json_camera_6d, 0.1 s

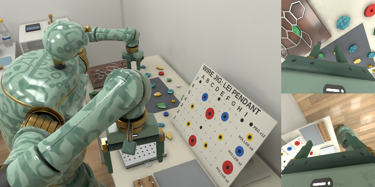R -13 163 649, 6 82 57, -97 18 -15, 110. L -36 -128 1521, 6 83 56, 88 22 -43, 46. Base. Camera 812, -5 -83 -56
{"right": {"position": [-0.013, 0.163, 0.649], "rotation": [0.227, 0.541, -0.810, -0.972, 0.176, -0.155], "gripper": 0.110}, "left": {"position": [-0.036, -0.128, 1.521], "rotation": [0.479, -0.517, 0.710, 0.876, 0.223, -0.429], "gripper": 0.046}, "base": [0.000, 0.000, 0.000]}

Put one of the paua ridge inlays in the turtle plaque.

{"right": {"position": [-0.013, 0.163, 0.649], "rotation": [0.227, 0.542, -0.809, -0.972, 0.176, -0.155], "gripper": 0.110}, "left": {"position": [0.011, -0.107, 1.491], "rotation": [0.455, -0.528, 0.717, 0.888, 0.206, -0.412], "gripper": 0.046}, "base": [0.000, 0.000, 0.000]}
